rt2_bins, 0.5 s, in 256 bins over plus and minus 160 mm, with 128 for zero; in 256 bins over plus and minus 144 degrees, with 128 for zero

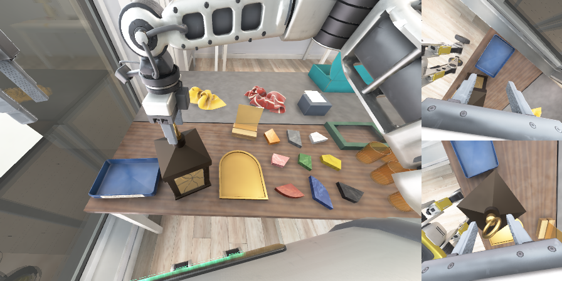R 382 23 1077, 0 0 -100, 96 -27 0, 58. L 393 267 1182, 0 0 -100, 98 20 0, 60. Base. Head -11 50. Camera 115 -15 1340, 62 -13 -77, -20 -98 0

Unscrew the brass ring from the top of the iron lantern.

0 128 128 128 128 128 104 255 128 128 128 128 128 128 116 128 128 128 128 128
